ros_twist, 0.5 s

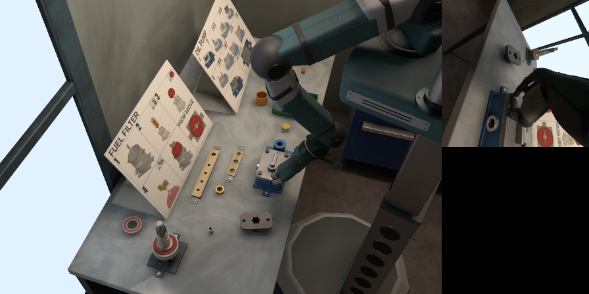R 261 174 59, 43 -13 -90, 29 96 0, 2, tips 17 35 106, 18 59 109, 7 44 64. Camera -69 938 1207, 37 -52 -77, -83 -56 -2

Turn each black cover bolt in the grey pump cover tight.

twist: {linear: {x: -0.002, y: -0.001, z: -0.003}, angular: {x: 0.19, y: 0.39, z: -0.55}}
gripper: {position: 0.000}
thumb: {thumb_x: 0.000, thumb_y: 0.000, thumb_z: 0.000}
index: {index_x: 0.000, index_y: 0.000, index_z: 0.000}
middle: {middle_x: 0.000, middle_y: 0.002, middle_z: -0.001}
